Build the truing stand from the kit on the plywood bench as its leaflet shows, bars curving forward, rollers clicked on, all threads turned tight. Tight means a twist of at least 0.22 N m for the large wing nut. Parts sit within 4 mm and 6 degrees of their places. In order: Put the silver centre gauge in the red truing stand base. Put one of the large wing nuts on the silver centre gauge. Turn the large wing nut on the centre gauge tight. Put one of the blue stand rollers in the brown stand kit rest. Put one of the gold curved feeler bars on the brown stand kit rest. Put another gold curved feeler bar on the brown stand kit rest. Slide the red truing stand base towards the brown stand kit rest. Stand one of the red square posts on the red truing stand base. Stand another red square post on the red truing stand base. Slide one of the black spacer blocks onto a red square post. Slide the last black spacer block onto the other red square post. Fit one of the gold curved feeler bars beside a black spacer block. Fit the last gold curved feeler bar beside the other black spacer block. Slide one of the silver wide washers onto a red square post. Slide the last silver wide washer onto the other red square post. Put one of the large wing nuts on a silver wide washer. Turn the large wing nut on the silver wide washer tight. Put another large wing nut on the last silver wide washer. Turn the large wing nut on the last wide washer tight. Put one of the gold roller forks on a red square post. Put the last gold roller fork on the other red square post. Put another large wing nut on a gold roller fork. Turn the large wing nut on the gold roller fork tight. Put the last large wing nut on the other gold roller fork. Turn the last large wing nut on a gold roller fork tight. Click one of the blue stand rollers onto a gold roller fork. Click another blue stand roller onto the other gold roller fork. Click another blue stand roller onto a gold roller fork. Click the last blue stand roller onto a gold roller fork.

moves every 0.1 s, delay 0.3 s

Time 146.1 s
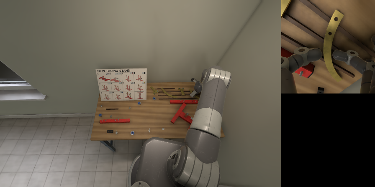C557 R632742403500600500583500556023t500475658i530599674m500521660r470602673e590612338

R499491500i500506495
R500497500r500503498
hold
hold
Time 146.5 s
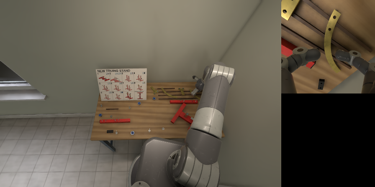C557 R632734404500600500583500556027t500473658i530622659m500524660r470623659e590605338

Rm500501500
Rt500493508i500496504m500508507r500495504
Rt500474518i500486511m500528517r500485511
Rt500450519i500476516m500551518r500474517
Rt500446510i500473515m500555509r500473515
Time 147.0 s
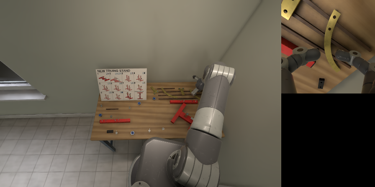C557 R632734404500600500583500556028t500473658i530624657m500524660r470625657e590605338

Ri500482508r500480510
Rr500490505
Rt500490497i500498500m500506499
hold
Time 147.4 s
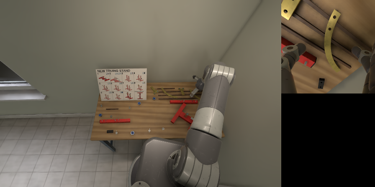C557 R632734404500600500583501556119t500430679i530600675m500573681r470601673e590605338

R498498499500498500500t500502499i500496500m500496500r500495500
R489489498500489500500t500511500i500488500m500488500r500487500
R479479495500478499500t500511500i500488500m500489500
R473474491500468499500t500509499i500489499m500490499r500489499
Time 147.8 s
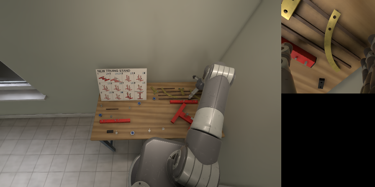C557 R632734404500600500583501556152t500409676i530590678m500591678r470591678e590605338

R471476487499460499500t500507500i500489500m500489500r500489500
R474482481498457499500t500506500i500488500m500489500r500488500
R476488476498456500500t500506500i500488500m500488500r500487500
R475494470498456500500t500507499i500488500m500489500r500488500
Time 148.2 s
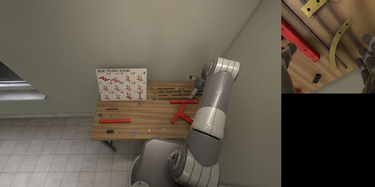C557 R624727401501600500561499579133t500421676i530577678m500577678r470577678e588593336

R473498465498457501500t500507499i500488500m500489500r500488500
R469501459499457501500t500508499i500488500m500488500r500488500
R466503455499458501500t500509500i500488500m500488500r500488500
R466506457499464501500t500510500i500488500m500488500r500488500
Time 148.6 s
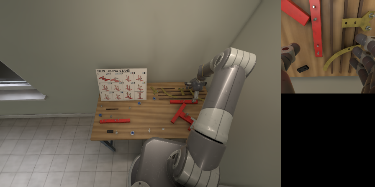C557 R613721391503600500498500600112t500428676i530562678m500563678r470562678e587578330

R470508465499471502500t500511500i500488500m500488500r500488500
R479511477499479502500t500511500i500495500m500489500r500495500
R488511487499486501500t500511500i500495500m500495500r500495500
R494507495500493501500t500512500i500496500m500496500r500496500
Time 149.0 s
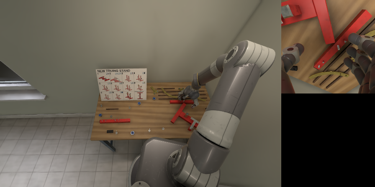C557 R598722373502600500440501580088t500437676i530548678m500549678r470547678e587568324

Rt500512500
Rt500501500i500499500r500499500
Rt500506499i500495499m500495499r500495499
Rt500504500i500499500m500499500r500499500
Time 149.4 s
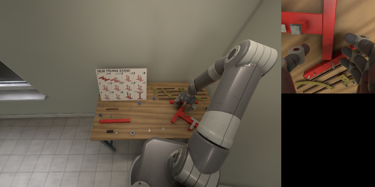C557 R592726366500600500422500563067t500450676i530540678m500540678r470540678e588568323

Rt500505500
Rt500503500i500498500m500498500r500499500
R500506499t500509498i500494499m500493499r500494499
R500515499t500505500i500495500m500495500r500495500
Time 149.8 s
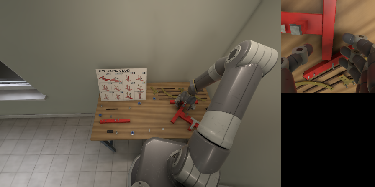C557 R592726366500600500422500563056t500457676i530536678m500536678r470536678e588568323

R500523499t500504500i500496500m500495500r500496500
R500528500t500503501i500496501m500496501r500496501
R501526500t500504500i500496500m500495500r500496500
R501520500t500504500i500495500m500495500r500496500
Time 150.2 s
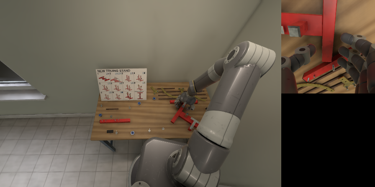C557 R592729366500600500423500563045t500463675i530533677m500532678r470533677e588570325

R500512500t500504500i500495500m500494500r500495500
Rt500504500i500495500m500495500
Rt500504500i500495500m500495500r500496500
Rt500504501i500495500m500499500r500495500
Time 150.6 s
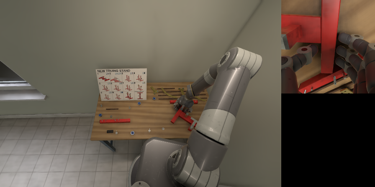C557 R592740366500600500423500563037t500467675i530528678m500527678r470529678e589579329

Rt500504500i500495500r500495500
Rt500504500i500501500r500499500
Ri500498499m500497499r500498499
Rt500512496i500492497m500492497r500493497
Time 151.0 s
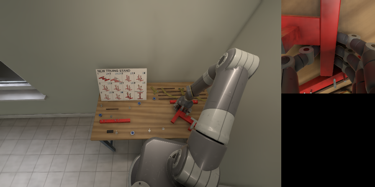C557 R592741366500600500423500563029t500471676i530523678m500523679r470524678e589580330

Rt500520492i500486496m500487496r500487496
R497500499t500524490i500484495m500485495r500485495
R491500498499499500500
R484500497499497500500t500524490
R476500495500495500500r500488496
R468500495500493500500
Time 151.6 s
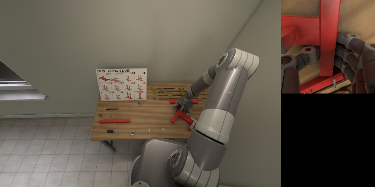C557 R592741366500600500423500563024t500474675i530521678m500522678r470522678e588580330

R465500498500492500500
R466500499499492501500
R468500500500493501500
R473500501500494501500
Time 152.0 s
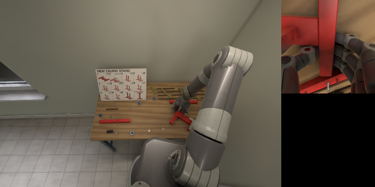C557 R585741364501600500419501558024t500472675i530519678m500520677r470520677e582579332

R476500501500495501500
R484500501
R491499501
hold
